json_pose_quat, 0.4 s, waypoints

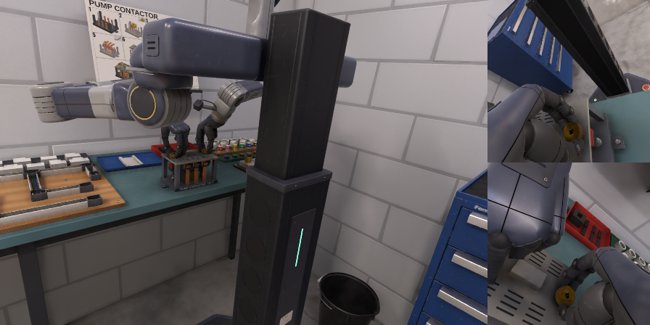R 333 -66 116, -1 1 -100, 100 -2 -1, 18, tips 9 30 124, 25 61 125, 7 64 125, -10 42 56, -22 42 51. L 333 56 116, -1 0 -100, 92 39 -1, 19, tips 18 -30 124, 24 -64 125, 6 -63 125, -10 -42 56, -22 -42 51. Base. Camera -473 450 390, 71 -63 -31, -63 -77 9
{"right": {"position": [0.333, -0.066, 0.116], "rotation": [0.006, -0.714, -0.700, 0.000], "gripper": 0.018, "thumb": [0.009, 0.030, 0.124], "index": [0.025, 0.061, 0.125], "middle": [0.007, 0.064, 0.125], "ring": [-0.010, 0.042, 0.056], "little": [-0.022, 0.042, 0.051]}, "left": {"position": [0.333, 0.056, 0.116], "rotation": [0.001, -0.552, -0.834, 0.003], "gripper": 0.019, "thumb": [0.018, -0.030, 0.124], "index": [0.024, -0.064, 0.125], "middle": [0.006, -0.063, 0.125], "ring": [-0.010, -0.042, 0.056], "little": [-0.022, -0.042, 0.051]}, "base": [0.000, 0.000, 0.000]}

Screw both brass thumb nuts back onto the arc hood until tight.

{"right": {"position": [0.333, -0.068, 0.116], "rotation": [-0.003, -0.828, -0.561, 0.001], "gripper": 0.002, "thumb": [0.023, 0.056, 0.113], "index": [0.022, 0.050, 0.121], "middle": [0.006, 0.049, 0.118], "little": [-0.021, 0.041, 0.052]}, "left": {"position": [0.332, 0.057, 0.116], "rotation": [0.003, -0.783, -0.622, 0.001], "gripper": 0.003, "thumb": [0.014, -0.056, 0.114], "index": [0.021, -0.050, 0.120], "middle": [0.005, -0.051, 0.120], "ring": [-0.011, -0.042, 0.056], "little": [-0.021, -0.042, 0.051]}}
